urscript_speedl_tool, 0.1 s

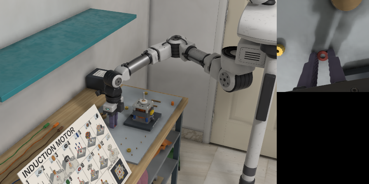R -92 891 1412, 0 100 -1, 39 1 92, 18. Base. Camera 1733, 1 46 89, 100 -2 0

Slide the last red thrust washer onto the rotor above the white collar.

speedl(in_tool([-0.009, 0.003, -0.130, 0.00, 0.00, 0.00]), a=5)
rq_move(222)
set_base([0.000, 0.000, 0.00])
